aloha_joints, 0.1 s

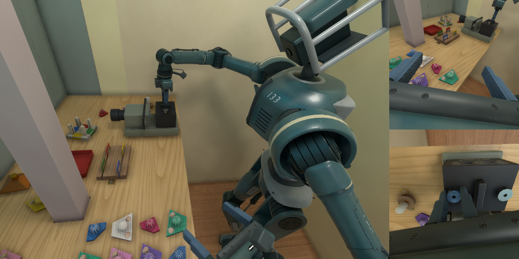R joints 87 44 -81 87 87 -97 16, 521 -241 1062, 1 0 -100, -45 89 -1, 23. L joints -44 29 69 130 124 -75 120, 268 372 1124, 71 -65 -26, -69 -72 -9, 110. Torso joints 466. Base. Camera 301 613 1547, 6 -80 -60, -99 -13 7
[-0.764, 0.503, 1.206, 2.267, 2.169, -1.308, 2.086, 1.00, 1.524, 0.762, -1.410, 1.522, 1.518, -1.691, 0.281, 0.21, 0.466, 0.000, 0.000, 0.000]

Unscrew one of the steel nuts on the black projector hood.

[-0.764, 0.500, 1.208, 2.267, 2.170, -1.310, 2.084, 1.00, 1.521, 0.762, -1.399, 1.526, 1.512, -1.704, -0.196, 0.13, 0.466, 0.000, 0.000, 0.000]
